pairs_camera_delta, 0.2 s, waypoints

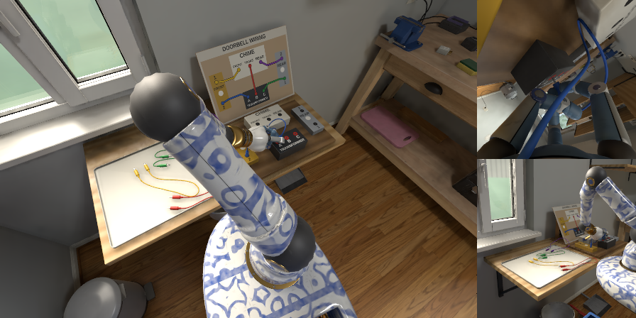R 145 -71 780, 79 -2 62, 31 -85 -42, 20, tips 0 28 102, 5 11 137, -13 0 138. Base. Camera 1540, 0 -55 -84

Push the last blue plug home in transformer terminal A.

position x=-1 y=+0 z=+1 rotation rx=+0.0 ry=-0.1 rz=-0.1 grip=-15 thumb thumb_x=+0 thumb_y=+0 thumb_z=+0 index index_x=-3 index_y=-2 index_z=-3 middle middle_x=+6 middle_y=+2 middle_z=-5 | base forward=+0 left=+0 turn_left=+0.0
